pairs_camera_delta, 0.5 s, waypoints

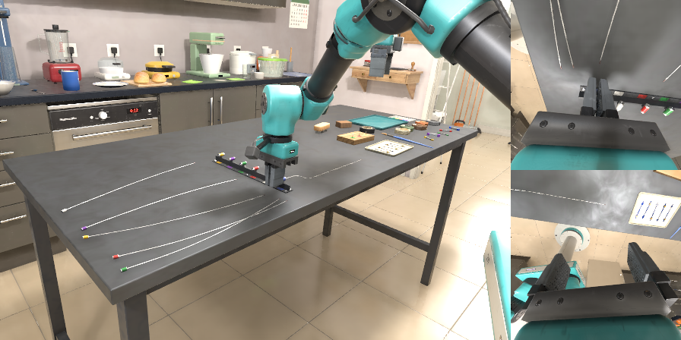R 356 -283 1032, -4 94 35, 46 -29 84, 94. L 47 24 891, -5 93 36, -69 -29 67, 5. Camera 1215, 4 -94 -35

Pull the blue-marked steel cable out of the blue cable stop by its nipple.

L: position x=-133 y=+44 z=-133 grip=-5
